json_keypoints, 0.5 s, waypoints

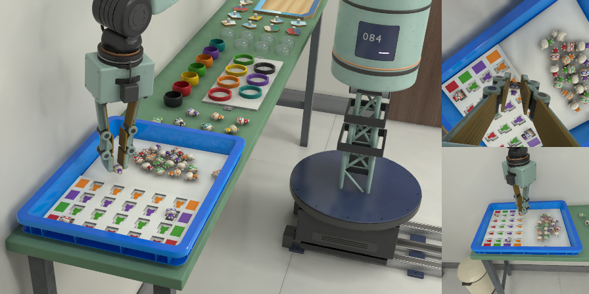R 1046 -479 85, 0 -10 -100, -74 67 -7, 21. Camera 2162 66 847, -83 -23 -51, -28 96 3
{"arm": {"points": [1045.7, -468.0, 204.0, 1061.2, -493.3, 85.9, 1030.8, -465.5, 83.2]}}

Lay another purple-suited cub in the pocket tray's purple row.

{"arm": {"points": [1082.9, -388.0, 187.5, 1091.5, -408.2, 67.9, 1088.0, -369.2, 67.5]}}
